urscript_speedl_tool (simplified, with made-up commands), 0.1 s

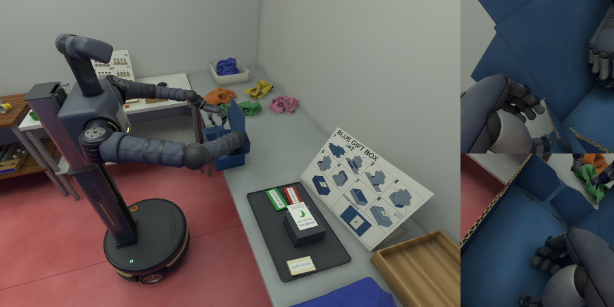R -17 850 946, 3 100 1, -24 0 97, 39, tips 16 18 124, 21 72 125, 4 74 125, -13 74 122, -27 77 109. L -77 764 1128, 29 94 -17, -94 31 10, 29, tips 15 -25 124, 21 -69 126, 4 -69 125, -12 -70 122, -27 -72 109. Base. Camera 867, -1 66 75, 100 2 0

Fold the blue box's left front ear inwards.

right: speedl(in_tool([0.000, 0.000, 0.000, 0.00, 0.00, 0.00]), a=5)
right: rq_move(190)
right: set_thumb([0.000, 0.000, 0.000])
right: set_index([0.000, 0.000, 0.000])
right: set_middle([0.000, 0.000, 0.000])
right: set_ring([0.000, 0.000, 0.000])
right: set_little([0.000, 0.000, 0.000])
left: speedl(in_tool([-0.072, 0.033, 0.093, 0.08, -0.01, -0.46]), a=5)
left: rq_move(175)
left: set_thumb([0.000, 0.000, 0.000])
left: set_index([0.000, 0.000, 0.000])
left: set_middle([0.000, 0.000, 0.000])
left: set_ring([0.000, 0.000, 0.000])
left: set_little([0.000, 0.000, 0.000])
set_base([0.000, 0.000, 0.00])
